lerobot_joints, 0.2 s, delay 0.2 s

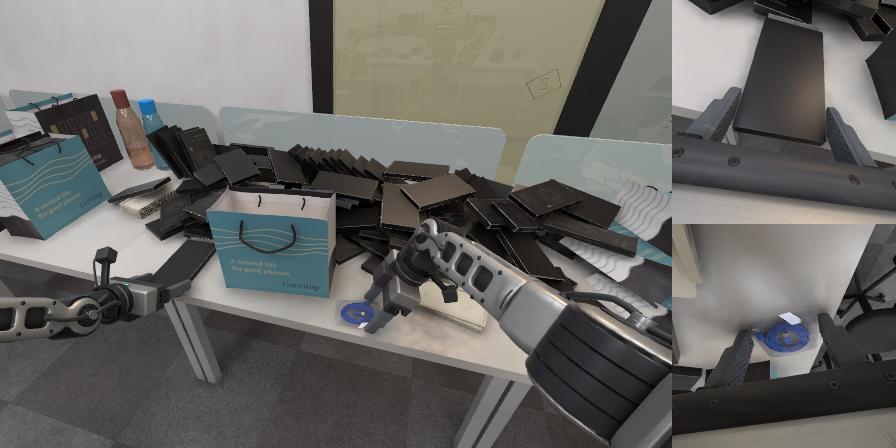R joints 67 -12 -69 16 -92 69 -82, 551 67 16, -9 46 -88, -98 -20 0, 69. L joints 56 74 -104 78 -68 -19 -17, 511 514 15, 87 4 -49, 5 -100 0, 86. Torso joints 385. Camera 125 23 525, 79 22 -58, 26 -96 0
{"right_j1.pos": 67.0, "right_j2.pos": -11.9, "right_j3.pos": -69.0, "right_j4.pos": 16.3, "right_j5.pos": -92.3, "right_j6.pos": 69.1, "right_j7.pos": -82.2, "right_grip.pos": 63, "left_j1.pos": 56.2, "left_j2.pos": 73.7, "left_j3.pos": -103.5, "left_j4.pos": 77.6, "left_j5.pos": -68.1, "left_j6.pos": -18.6, "left_j7.pos": -16.9, "left_grip.pos": 78, "t1.pos": 384.6}

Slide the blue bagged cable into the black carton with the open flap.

{"right_j1.pos": 66.8, "right_j2.pos": -9.2, "right_j3.pos": -69.5, "right_j4.pos": 21.8, "right_j5.pos": -92.7, "right_j6.pos": 69.7, "right_j7.pos": -79.2, "right_grip.pos": 59, "left_j1.pos": 56.4, "left_j2.pos": 75.6, "left_j3.pos": -103.8, "left_j4.pos": 80.4, "left_j5.pos": -65.9, "left_j6.pos": -19.0, "left_j7.pos": -19.7, "left_grip.pos": 74, "t1.pos": 384.6}
